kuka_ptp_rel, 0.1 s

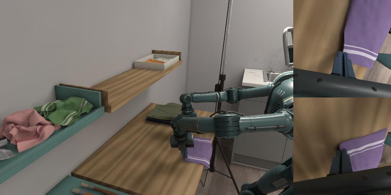R joints 68 12 -67 55 81 -93 -60, 539 -54 826, -22 23 -95, -97 -18 18, 3. L joints 93 39 -114 83 -65 63 -44, 498 178 826, -12 -29 -95, -97 -17 18, 3. Torso joints 354. Base. Camera 243 1227 1509, 38 -86 -33, -91 -41 1

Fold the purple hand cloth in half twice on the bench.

R: PTP_REL {A1 -0.05, A2 -0.04, A3 0.05, A4 -0.17, A5 -0.01, A6 0.14, A7 -0.05}
R: GRIP(5.5)
L: PTP_REL {A1 -0.15, A2 -0.29, A3 0.11, A4 -0.53, A5 0.16, A6 0.22, A7 -0.40}
L: GRIP(5.6)
